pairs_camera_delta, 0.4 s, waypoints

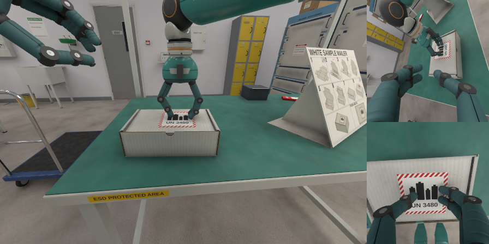R -8 -28 390, 0 90 44, 100 -1 1, 41, tips 0 -29 146, 12 29 147, -12 28 147. L -173 -129 238, 58 22 79, 8 94 -33, 22, tips 0 20 146, 12 -19 147, -12 -19 147. Base. Head 0 26. Camera 238, 0 -90 -43

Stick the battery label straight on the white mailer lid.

R: position x=+1 y=+17 z=-24 rotation rx=-0.7 ry=-7.0 rz=-3.0 grip=+1 thumb thumb_x=+0 thumb_y=+0 thumb_z=+0 index index_x=+0 index_y=+2 index_z=+1 middle middle_x=+0 middle_y=+0 middle_z=+0 | L: position x=+0 y=+0 z=+0 grip=+1 thumb thumb_x=+0 thumb_y=+0 thumb_z=+0 index index_x=+0 index_y=+0 index_z=+0 middle middle_x=+0 middle_y=+0 middle_z=+0 | base forward=+0 left=+0 turn_left=+0.0
